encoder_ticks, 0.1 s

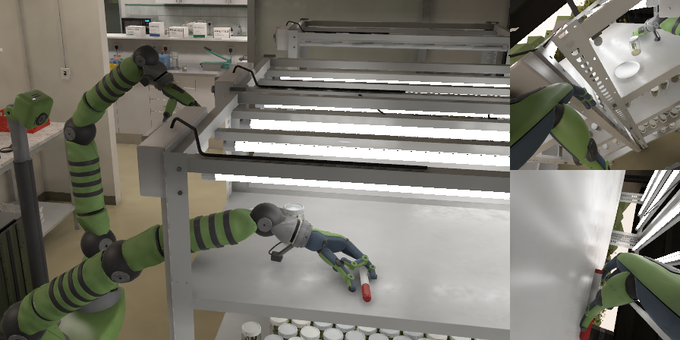R joints -9 48 3 30 -30 35 -66, 949 -294 10, 70 -57 -43, 63 78 0, 37, tips 15 4 145, 15 78 144, 6 34 81. L joints -130 18 -114 65 -11 91 10, 395 197 174, 0 0 -100, -100 0 0, 118, tips 15 27 141, 23 -110 144, 6 -110 144. Torso joints 580. Camera 916 -1443 688, -17 92 -35, 98 18 0
1950,2591,2085,2386,1701,2452,1292,37,15,4,145,15,78,144,6,34,81,570,2252,756,2789,1921,3083,2159,118,15,27,141,23,-110,144,6,-110,144,580

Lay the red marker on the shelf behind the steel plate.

1950,2591,2085,2386,1702,2451,1291,30,15,9,145,15,73,144,6,34,82,571,2251,757,2789,1921,3083,2159,118,15,27,141,23,-110,144,6,-110,144,580
